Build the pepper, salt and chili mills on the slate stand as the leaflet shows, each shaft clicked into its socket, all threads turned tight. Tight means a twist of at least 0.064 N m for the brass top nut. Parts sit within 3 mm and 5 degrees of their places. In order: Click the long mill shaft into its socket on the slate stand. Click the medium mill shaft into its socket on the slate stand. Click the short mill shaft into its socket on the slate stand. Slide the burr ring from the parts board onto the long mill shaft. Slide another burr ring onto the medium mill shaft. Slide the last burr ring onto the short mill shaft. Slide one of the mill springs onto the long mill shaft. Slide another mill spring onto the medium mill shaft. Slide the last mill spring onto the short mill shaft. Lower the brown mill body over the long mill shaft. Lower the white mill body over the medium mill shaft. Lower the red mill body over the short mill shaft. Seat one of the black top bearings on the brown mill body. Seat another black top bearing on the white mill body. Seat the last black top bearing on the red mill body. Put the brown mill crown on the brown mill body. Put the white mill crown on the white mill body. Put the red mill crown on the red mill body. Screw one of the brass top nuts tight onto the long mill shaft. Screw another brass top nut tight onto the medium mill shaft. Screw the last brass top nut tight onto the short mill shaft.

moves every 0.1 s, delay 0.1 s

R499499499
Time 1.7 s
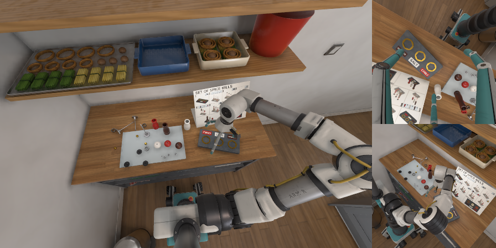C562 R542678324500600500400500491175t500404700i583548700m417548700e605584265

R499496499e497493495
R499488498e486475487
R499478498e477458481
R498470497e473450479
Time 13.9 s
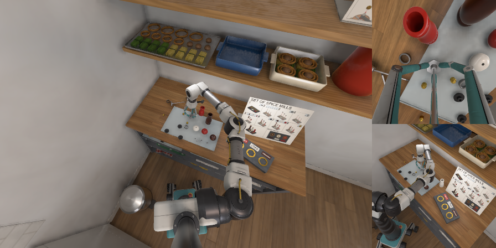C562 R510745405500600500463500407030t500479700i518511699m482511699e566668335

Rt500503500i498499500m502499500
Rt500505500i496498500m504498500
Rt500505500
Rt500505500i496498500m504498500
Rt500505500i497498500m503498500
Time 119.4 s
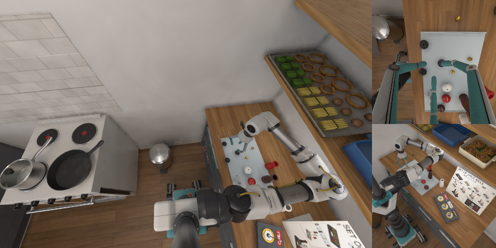C562 R584719327500600500592500461046t500470700i526514700m474515700e639653258

R518512539
R525516548
R533517551
R539517550
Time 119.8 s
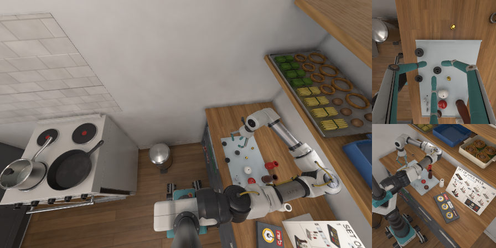C562 R589723338499600499592500461046t500470700i526514700m474515700e639656264

R544516548501501499500
R548515545
R550514542
R552514540
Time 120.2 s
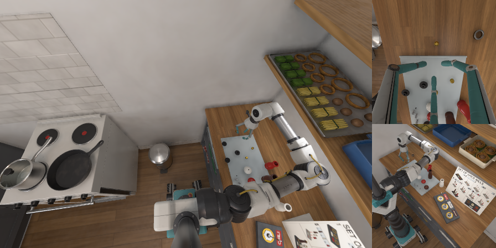C562 R604729355499600499592500461046t500470700i526514700m474515700e636661272

R552514539
R552514540
R550514539501501499500
R547513537
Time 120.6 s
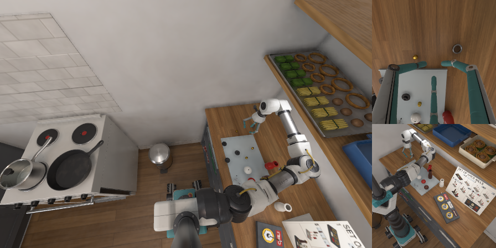C562 R620734367499600499592500460047t500470700i526514700m474515700e633664280

R539510530
R528506522
R515502512
R506500504
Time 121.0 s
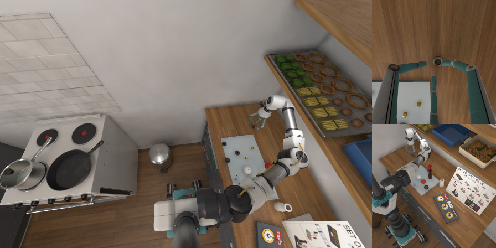C562 R636739379499600499591501460047t500470700i526514700m474515700e627667290

hold
hold
R499498499
hold
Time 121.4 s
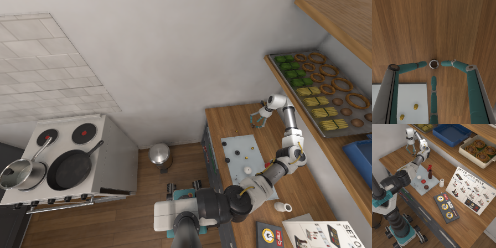C562 R638739381500600500591500460047t500470700i526514700m474515700e626667291

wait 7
R499509498t500501500i499500500m501500500
R499520498
R499527498
R499525498
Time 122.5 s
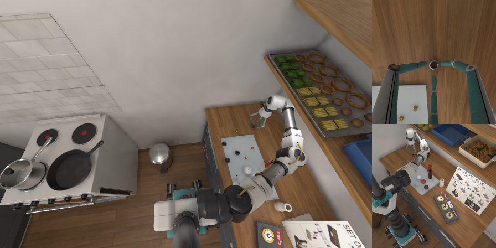C562 R639742381500600500591500460045t500471700i526514700m475515700e626668292

R499515498
hold
hold
hold
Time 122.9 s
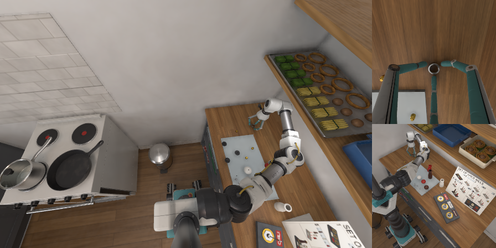C562 R639749381500600500591500460045t500471700i525514700m475515700e626670291

Rt500504500i496498500m503498500
Rt500506500i494497500m505497500
Rt500506500m505497500
Rt500506500i494497500m505497500
Rt500506500i494497500m505497500
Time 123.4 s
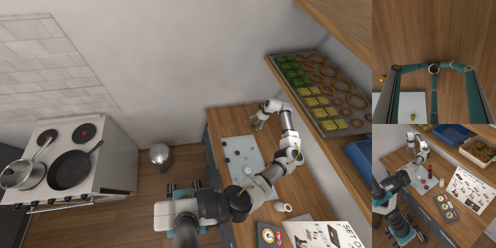C562 R639749381500600500591500460035t500476700i521512700m479512700e626670291

Rt500502499i498498499m501499499
Rt500506498i492494497m508495497
Rt500511496i485491494m515491495
Rt500515495i481489492m519489493
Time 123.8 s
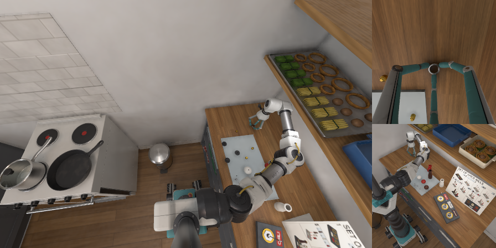C562 R639749381500600500591500460031t500479700i519511700m481511700e626670291

Rm517490494
hold
hold
R498487499m517489493
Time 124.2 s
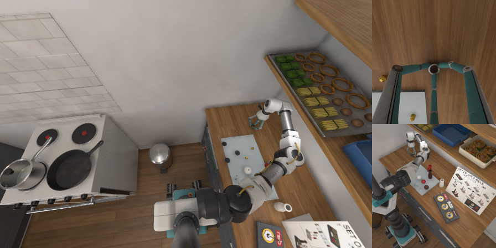C562 R639749381500600500591500460028t500480699i518511699m482511699e626670291

R498477498
R496471497
R493474493
R483479485
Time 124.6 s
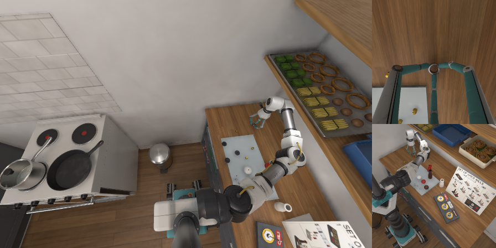C562 R638744381500600500591500460028t500480699i518511699m482511699e626669291

R472482477
R460484467
R452484461
R449484458
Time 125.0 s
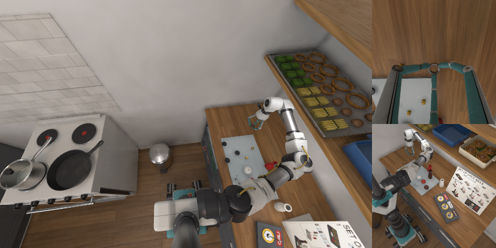C562 R631738375501600500591500460028t500480699i518511699m482511699e630666284

R447484457
R448483457
R448481457
R449478458
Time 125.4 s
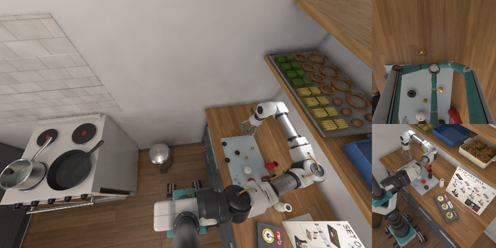C562 R611732359501600501591499460028t500480699i518511699m482511699e635662274

R449476459
R449475460
R448474462
R447473464
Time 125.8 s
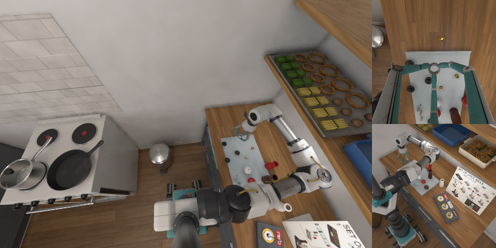C562 R596726347501600501591500460028t500480699i518511699m482511699e637659268

R447473465e499496506
R447473465
R451471463
R458470457
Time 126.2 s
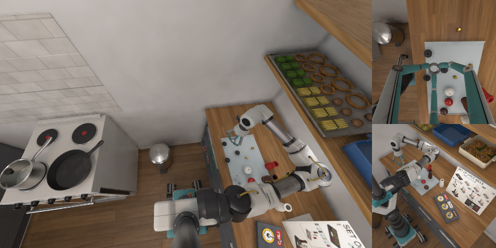C562 R577716334500600501591500460028t500480699i518511699m482511699e637658270

R468468451
R482469448
R494471448
R503477457
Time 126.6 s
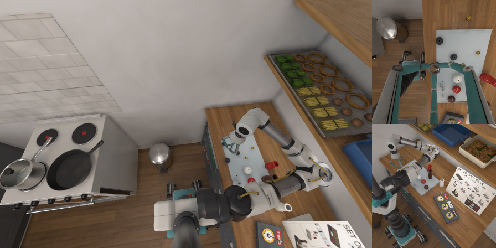C562 R567707320500600501591500460028t500480699i518511699m482511699e637656271

R505483468
R503490482
R501495492
hold
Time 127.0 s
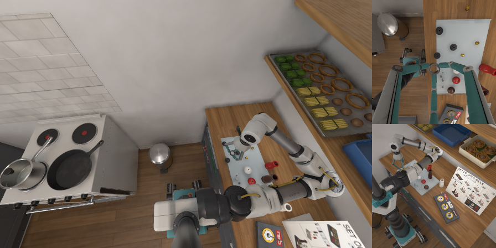C561 R568700309500600500591500459028t500480699i518511699m482511699e639653262

hold
Rt500513496i481490493m518489493
hold
B500500498
B500502492
B500504483
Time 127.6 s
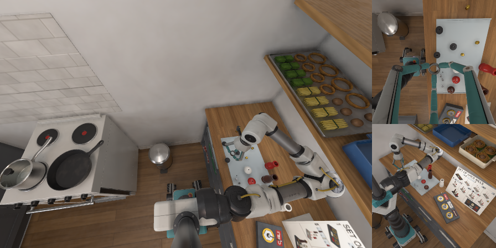C562 R569700308500600500591500460028t500480699i518511699m482511699e639653262

B500506472
B499507463
B499509454
B499510446
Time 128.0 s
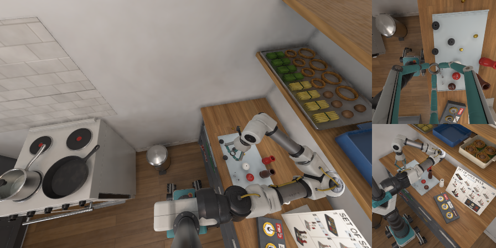C562 R568700308500600500591500460028t500480699i518511699m482511699e638653260

B499512438
B499513432
B499514426
B499515422
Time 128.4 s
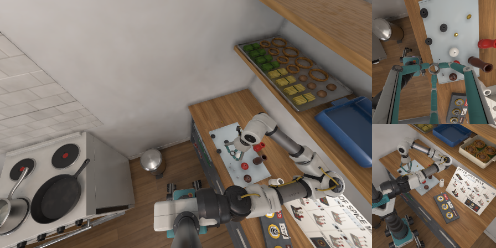C562 R568700308500600500591500460028t500480699i518511699m482511699e638653258

B499516418
B499517416
B499517414
B499516414
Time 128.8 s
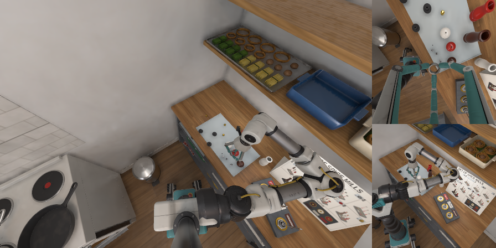C561 R568700308500600500591500460028t500480699i518511699m482511699e638653262

B499516416
B499516418
B499516421
B499514425
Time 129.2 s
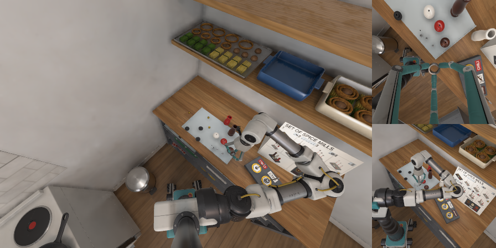C561 R568700308500600500591500460028t500480699i518511699m482511699e638653262

B499513431
B499512438
B499511445
B500509453
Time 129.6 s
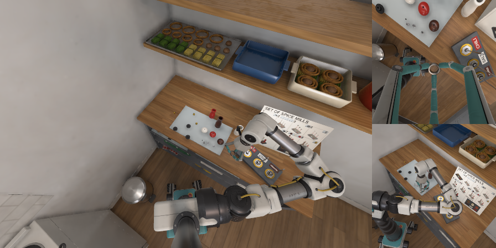C561 R568700308500600500591500460028t500480699i518511699m482511699e639653262

B500507462
B500506471
B499504480
B500502490
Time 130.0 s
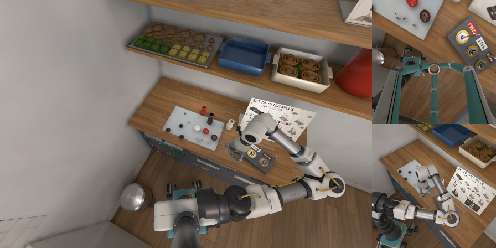C561 R569700308500600500591500460028t500480699i518511699m482511699e639653262

hold
hold
hold
hold
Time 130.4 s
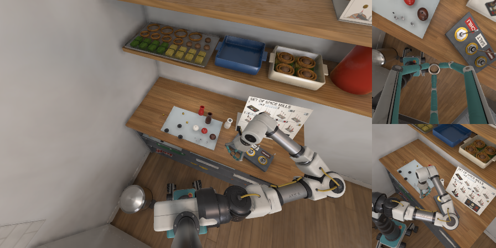C561 R569700308500600500591500460028t500480699i518511699m482511699e639653262

hold
hold
R507499507
R517500517
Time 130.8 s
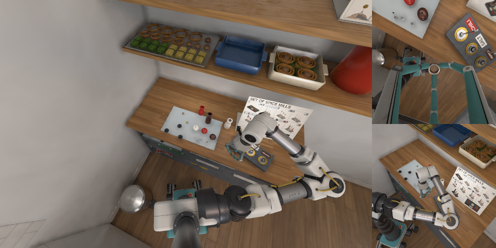C561 R569700308500600500591500460028t500480699i518511699m482511699e639653262

R529501529
R537502537
R542503543
R544503545
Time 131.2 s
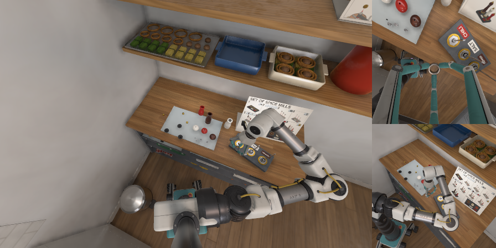C561 R577701317500600500591500460028t500480699i518511699m482511699e640652259

R543504544
R540504541
R533505533501501499500
R524505524
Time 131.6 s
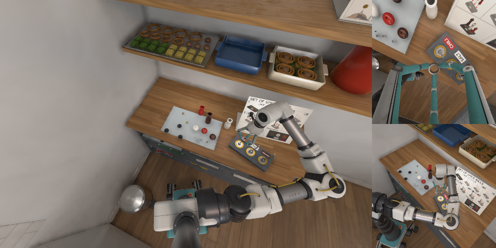C562 R593703333499600499591500460028t500480699i518511699m482511699e639653261

R513505513
R505504505
R500503500
R499503499
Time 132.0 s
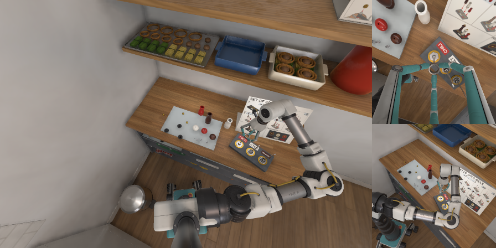C562 R599705338500600500591500459028t500480699i518511699m482511699e639654262

hold
R498502499
hold
hold
